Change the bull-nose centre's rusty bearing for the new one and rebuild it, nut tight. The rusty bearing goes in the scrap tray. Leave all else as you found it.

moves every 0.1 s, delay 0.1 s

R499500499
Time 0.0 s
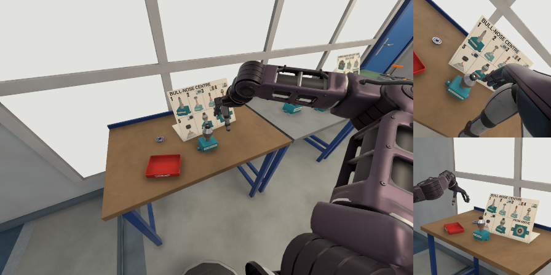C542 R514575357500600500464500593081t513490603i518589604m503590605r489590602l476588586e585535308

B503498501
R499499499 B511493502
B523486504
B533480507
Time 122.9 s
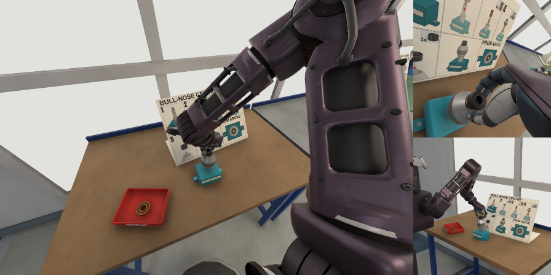C542 R502593337501600500528500596032t513517605i520562605m505561605r492535547l481536543e552508311

R500500499500441501500m500501500l501498505e584559503
R500499500500442500500r500500503l501499503e574563496
R501500500500444500500r500500502e554551490
R500500500500447500500r500500502l500499503
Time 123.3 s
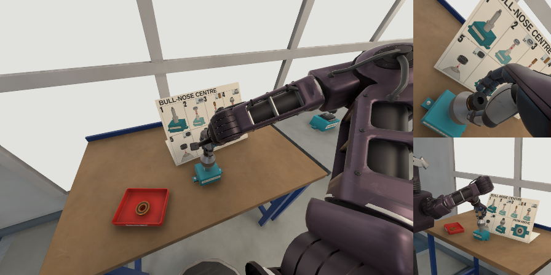C542 R501592336501600499457501591034t513516605i520563605m505562605r492534552l482534547e575525311

R500500500500451501500
R499499501500454501500r500500502e512522498
R499499501499454501500e506529505
R500500500499453501500
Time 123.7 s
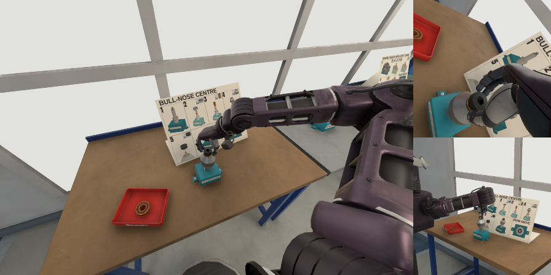C542 R502592336501600501409501541034t513516605i520563605m505563605r492534554l482533550e585536309

R499500500500448501500r500500501
R498500499500444500500
R498500499500441500500
R499500499500441500500e462502523
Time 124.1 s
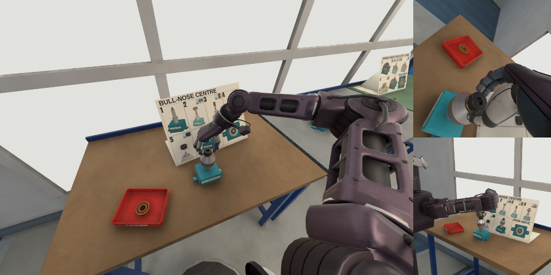C542 R502593337501600500404501472034t513516605i520563605m505563605r492534555l482533550e580544314

R499500499500448500500e460489519
R498500498500456500500e456465512
R498500498500461499500e447444504
R500498500501472499500e452446497
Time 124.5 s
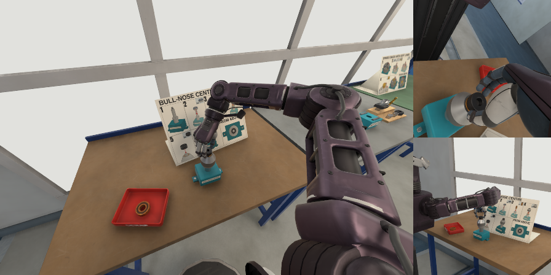C542 R501593336499600500448499414034t513516605i520563605m505563605r492534556l482533550e565539321

R501497500501486499500
hold
R502500499500499500500
hold
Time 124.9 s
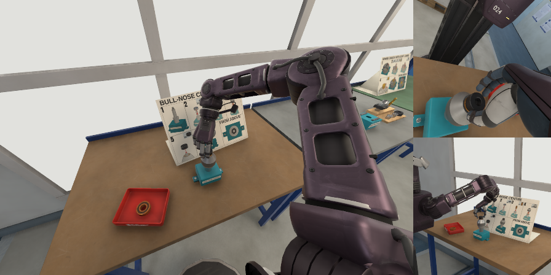C542 R502592337500600500471500404034t513516605i520563605m505563605r492534556l482533550e553525321

R498500499
Rt500505500i500496500m500495500
R499499499500501500500
Rt500505500i500496500m500495500
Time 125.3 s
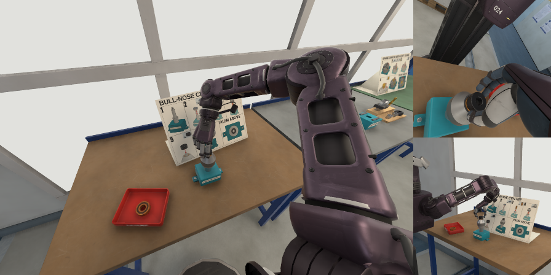C542 R502593337500600500472500404033t513516605i520562605m505562605r492534556l482533550e552526321

R500499499500501500500t499500500i500496500m500495500
R499500498500502500500t500499500i500496500m500495500
R499500498501503500500i500495500m501500500
R500500499501507500500t501508499i499499500m500498499e510506500
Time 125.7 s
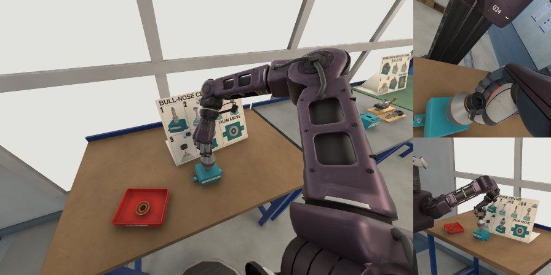C542 R502593336500600500470500405026t512518605i520557605m505556606r492534556l482533550e553526321

R500500500500526500500t501515497i499498499m500496498r500500498l501500498e530515497
R500500500500546500500t501514497e549522491
R500500499500556500500i499495499m500495498r500500497e556524485
R500499498500559500500t502512497i499494498m500493497l501500498e553523481
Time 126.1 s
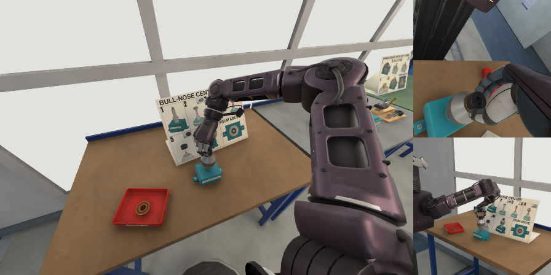C542 R502592337501600500432501427024t512521604i520558605m505557606r492534554l482533548e569532318

R499499498500558500500t503513497i499493498m500492497r500500498e546519479
R499499498501557501500t504514496i499492498r500500498l500500498
R499499498501552501500r500500498l500500498
R499499498500546501500r500500498l500500498
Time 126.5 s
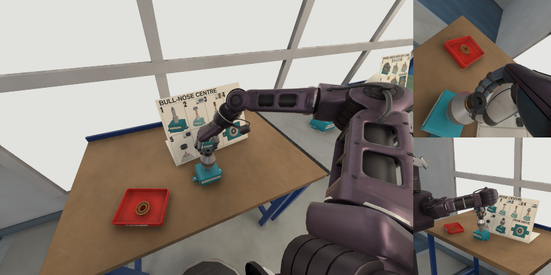C542 R502593337501600500400501498024t512521604i520558605m505557605r492534551l483533546e583535310

R499499497500543500500i499493498r500500498l500500498e506490491
R499499497500543500500e505502497
R499499497501544500500e499513505
R499499498501547500500r499501498l500501499
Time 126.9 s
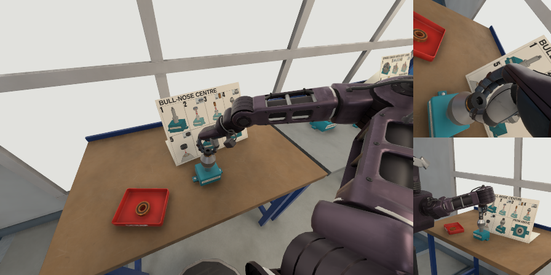C542 R502593336501600499413501549023t511521604i520557605m505557605r492533549l482533544e585533308

R499499498501552500500
R498499498501557500500e459479520
R497499498501559499500e443462518
R498499498501560499500e429447509
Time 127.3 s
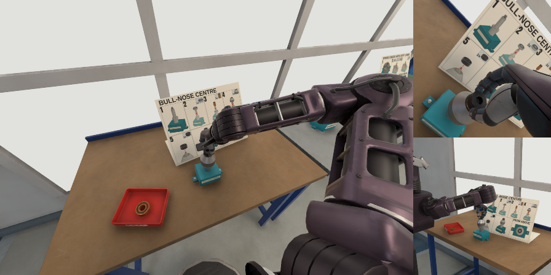C542 R502593336500600499466501594023t512521604i520558605m505557605r491534548l482534543e576532314

R498499498500559499500t505514497m499491497r500501499l500501499e423444497
R499499498500559498500e421449487
R499499499500560498500e422459481
R499499499501560498500e430473480
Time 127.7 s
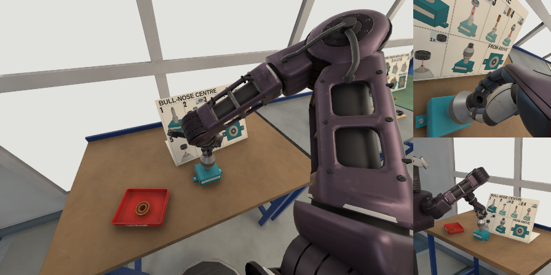C542 R502593336499600499547501588023t512522604i520558605m505557605r491535547l482535543e547511314

R499498500501560499500e448492490
R499498500501550499500
R499499500500528499500
hold
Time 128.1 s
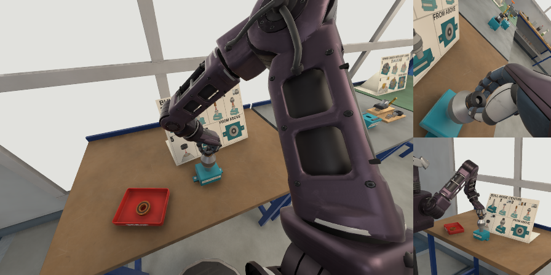C542 R502593337500600500596500529023t514521604i520558605m504557605r491535547l482535543e527506310

hold
R499499499500499500500t502511497i499493499m500494498r500501500
R499499499500494500500t500504499i500497499m500498499
R499499499500475500500t500499500i500501500m500501500r500499500
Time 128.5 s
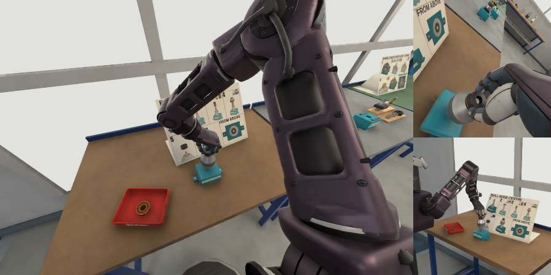C542 R502593337500600500598500521023t514521604i520558605m504556605r491535547l482535543e526507310

R499499499500455499500t500497500i500503500m500503500r500499500
R500499499500444499500t500496500i500505500m500504500e525487491
R500499499500441500500
R499500498500441500500i500501500m500502500e559510506
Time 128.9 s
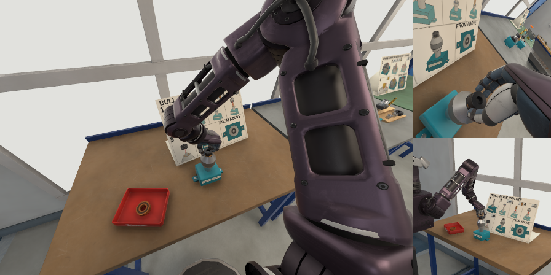C542 R502593337501600500566500575031t514518604i520562605m504560605r492535547l482535542e536502307

R499500498500441500500t499498500m501502500r500499502l500499503e580533516
R500500499500441501500t499499500r500499505e589551515
R500499500500441501500l500499502e586560506
R499500500500441501500l500500501e576565497
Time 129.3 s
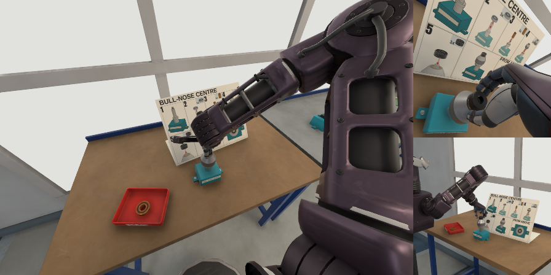C542 R502593336501600499500501600034t513516604i520562605m505562605r492534549l482534545e559513312

R500500500500442500500r500501503l500500501
R501500500500447500500
R500499500500451501500r500500503l501498503e522520490
R499500500500454501500e513525498
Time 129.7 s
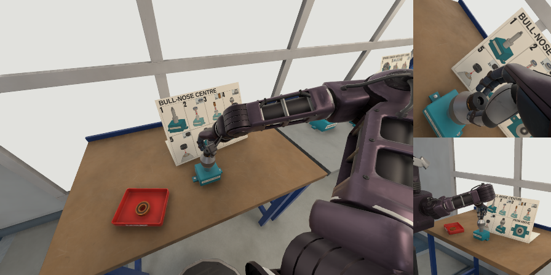C542 R502593336502600500422501563034t513516604i520562605m505563605r492534554l481534546e584533309

R500500501499454501500
R500500501499453501500l500500501
R499499500500448501500
R498500499500444500500l500500501
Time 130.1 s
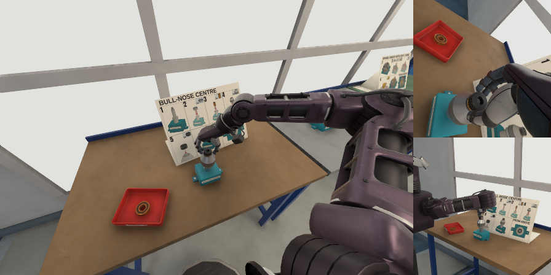C542 R502593336501600500401501511034t513516604i520562605m505563605r492534555l482532548e585539310

R498500499500441500500
R498500499500441500500l500501501e462505524
R499500499500447500500e460493520
R498500498499455500500e458470512
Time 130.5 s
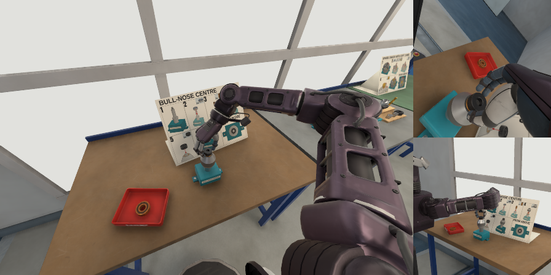C542 R501593336500600500429500429034t513516604i520562605m505563605r492534555l482533550e569542320

R499500498500461499500e449447504
R500498500501474499500e458453498
hold
R501499499500497500500
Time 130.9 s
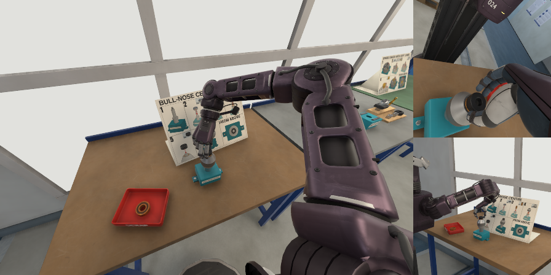C542 R502592336500600500468500405034t513515604i520562605m505563605r492534555l482533550e555527321

hold
hold
Rt500505500i499495500m500495500
R499500499501501499500
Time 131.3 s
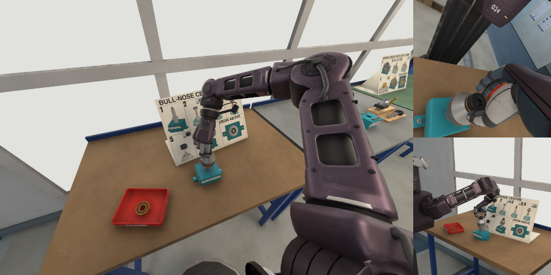C542 R502592336500600500469500405034t513516604i520562605m505562605r492534555l482533550e554527321

Rt500505500m500495500
R500500499500502500500t500499500i500496500m500495500
R499499498500503500500i501500500m500495500
R499500498500508500500t500504499i500499500m500498499e511507500
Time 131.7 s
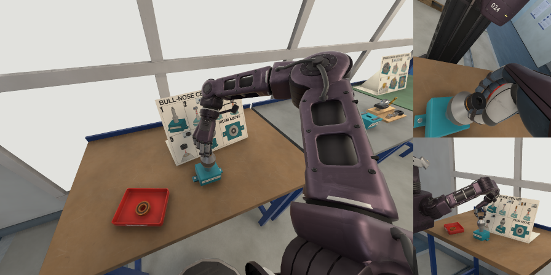C542 R502592337500600500468500405027t513518605i520558605m505557606r492534555l482533550e554527321

R500500499500526500500t501512497i499497499m500498498r500500499l501500499e531516497
R500500500500546500500t502518496i499494499m500496498r500500497l501500498e549523490
R501499499500557500500t502516497m500495498e555525484
R500499498501559501500t503515497i499493498m500493498l500500498e552522479
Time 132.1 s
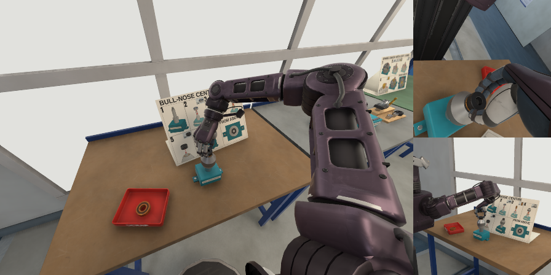C542 R502593336501600500438501422025t512520604i520557605m505557605r492534554l482533549e565532319

R499499498501557501500m500492497r500500498l500500498
R499499498501555501500r500500498
R499499498500550501500r500500498l500500498
R499499497500545501500
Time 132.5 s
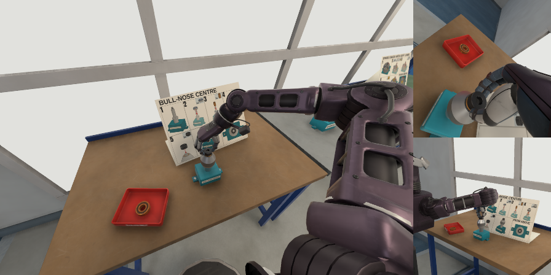C542 R502593337501600501400501490024t511521604i520557605m505557605r492534551l482533547e581536311

R499499497500542500500t504514496r500500498l500501498e506492492
R499499497500543500500e504503498
R499499498500545500500
R499499498501548501500t505513497r500501499l500501499
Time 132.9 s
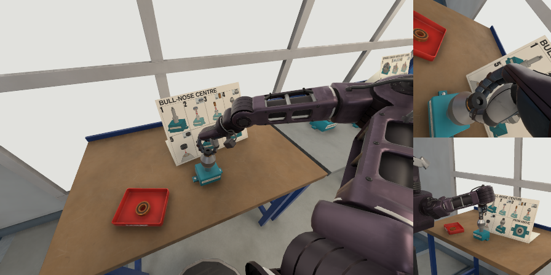C542 R502593336501600499413501549024t511521604i520557605m505558605r492534549l482534544e584533308

R499499498501553500500
R499499498501558500500
R498499498501559500500e444468517
R498499498501559499500t502513497r500501499l500500499e430452508
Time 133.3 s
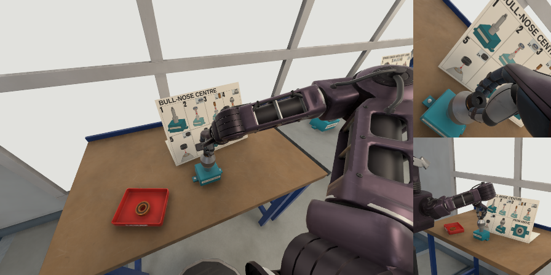C542 R502593337500600499468501595024t513521604i520558605m505558605r492534548l482535544e575529313

R498499498501559499500e421446496
R499499498501561499500e419451487
R500499498501561499500e423462481
R500499499500561499500e432477482
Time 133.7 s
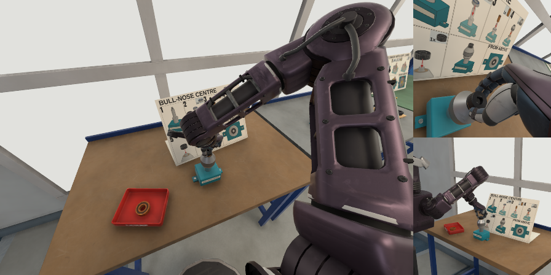C542 R502593336499600499547501588024t513521604i520558605m505558605r492535547l482535543e546510313

R499499499500560499500
R499499499501551499500
R499499499500529499500
hold
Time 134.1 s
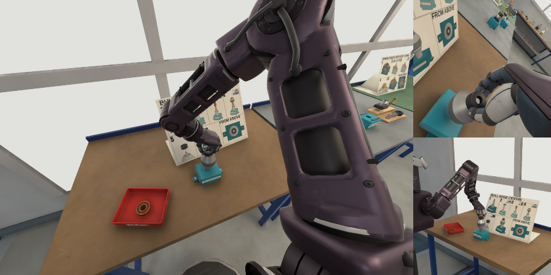C542 R502593337500600500596500527024t513521604i520558605m506558605r492535547l482535543e527506310

Rt502509498i500495499m499494498r499501499
hold
Rt501507498i499496499m500495498
Rt500503499i499498499m500498499
R499499499501497500500t500499500i499500500m501501500r501499501
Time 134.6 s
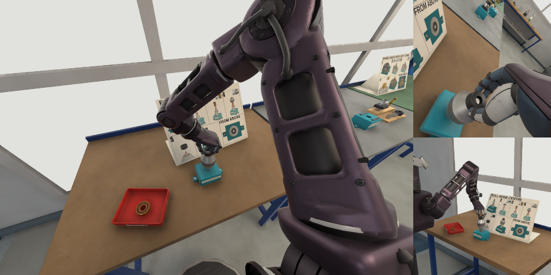C542 R502593337500600500598500518024t514521604i520558605m505557605r491536547l482535543e525507311

R499499499501480500500t500498500i500503500m500503500
R500499499500458500500t500496500i500504500m500504500
R500499498500445500500t500497500m500503500e524486490
R500499498500442500500r500500501l500500501
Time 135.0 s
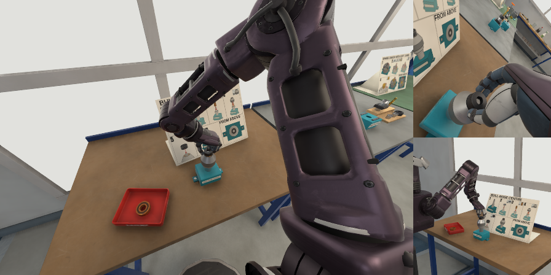C542 R502593337500600500589500545030t513518604i520560605m505560605r492535548l482535543e529505309

R499499498499440500500t500499500m500501500r500498502l500499503e552505503
R499500498499441500500r499499505e571523512
R499500499500441501500r499499504l501498504e583541514
R499500500500442501500t499500500l500500503e585554508
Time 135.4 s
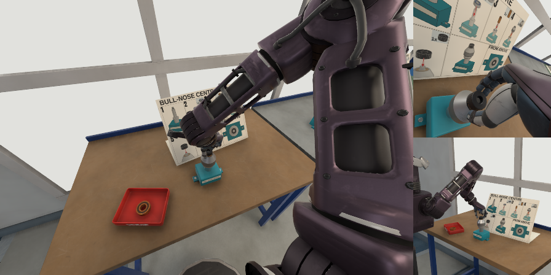C542 R502593336501600499526501596034t513516604i520562605m505562605r492534550l481534545e548506310

R500499500501443501500r500500502e579560499
R500500500501443500500l500500501e566557492
R501500500500446500500r500500502l500500501
R501500500499451500500r500500502
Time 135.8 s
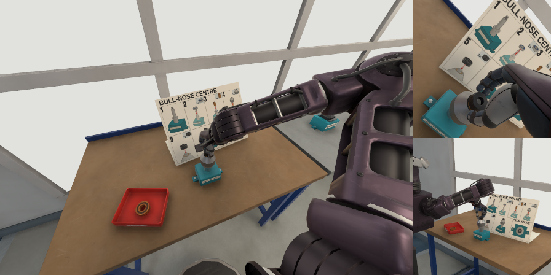C542 R501593336501600500448501585034t512516604i520562605m505563605r492534553l481534548e577528311

R499500501499454501500l501500501e517522495
R498500501500455501500e510529502
R500500501500455501500
R500500500500452500500l500499501
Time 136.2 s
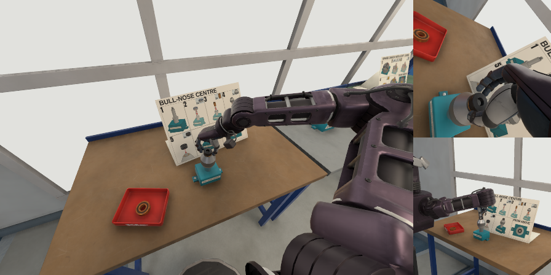C542 R502593336501600500406501534034t512516604i520562605m505563605r492534555l482533549e585538309

R499499500500446500500
R498500499499442500500
R498500499499440501500
R499500499500445500500e462501522
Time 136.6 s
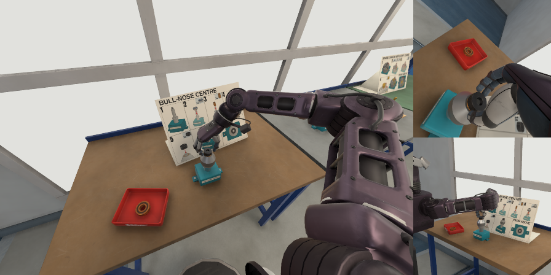C542 R502593337501600500407501463034t512516604i520562605m505563605r492534555l482533550e579543315

R499500498500452500500e461483516
R498500498500459499500e455458509
R499499499500468499500e455450502
R501498500501482499500e472466498
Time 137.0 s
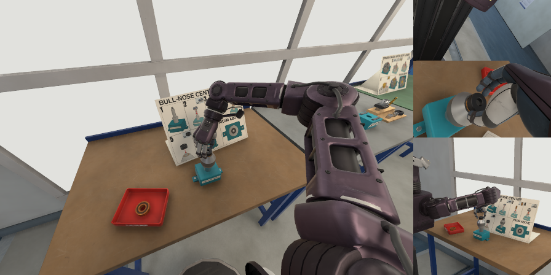C542 R501593336500600499452499412034t512516604i520562605m505563605r492534555l482532550e563537322

hold
hold
hold
R498499499500501500500t500503500i500497500m500497500
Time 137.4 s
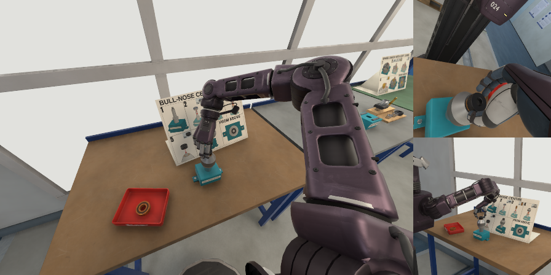C542 R502593336500600500467500406034t512516604i520562605m505563605r492534555l482532550e556529321

Rt500505500i500496500m500495500
R499500499500501500500i500496500m500495500
R500500499500502500500t500499500i500496500m500495500
R500500498500503500500i500496500m500495500e506505500
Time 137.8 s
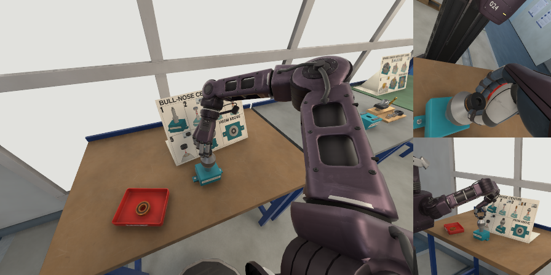C542 R502593337500600500466500406028t512518604i520559605m505558605r492534555l482532550e556529321

R499499498500507500500i500496500m501500500e511508500
R500500499501525500500t500501500i500501500m500499500e529516496
R500500500501545500500t501508499i500498499m500497498e546521489
R501500499500556500500t501513498i499495499m499494498r500500498l501500498e551522483
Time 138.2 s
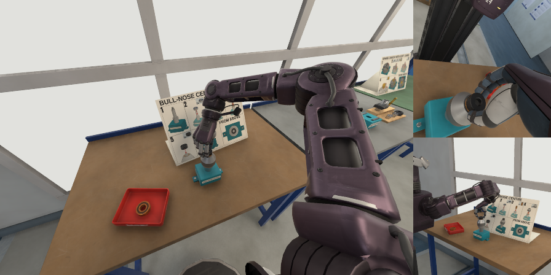C542 R502593336501600500451501413028t512516604i520556605m506557606r492534555l482532550e562532321

R500499499500558500500t501515496i499493498m500492497e546514479
R499499499500558501500t502513497i499493498r500500497
R499499499501556501500t503513497i499491498m500490497l501500498
R500499498501551501500i499492498r500500498
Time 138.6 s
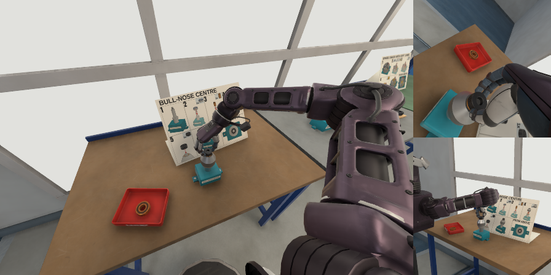C542 R502593337501600500404501473024t511520604i520557605m506557605r492533553l483533548e579538314

R500499498500546500500r500500498l500500498
R500499498500543500500r500500498l500500498e506492492
R500499497500543500500e504506499
R500499498501544500500t504514497r500500498l500501498e499514506
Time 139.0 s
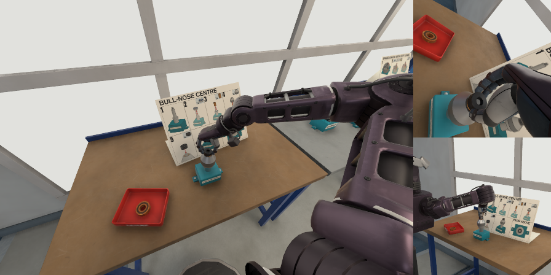C542 R502593336501600499411501545024t511520604i520556605m506557606r492533551l482533546e585533308

R500499498501548500500
R499499498501554500500
R499499497501558500500t503513497i498491498m499490496r500501499l500501499e456474519
R498499497501559499500e440457516
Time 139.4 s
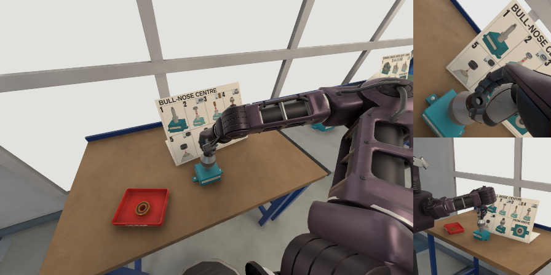C542 R502593336500600499451501587024t512521604i520557605m506557606r492533549l482534544e579534312

R498499497500558499500e428445506
R499499498500559499500e422445495
R500499498501559498500r500501499l500501499e421451486
R500499498501559498500e423462480
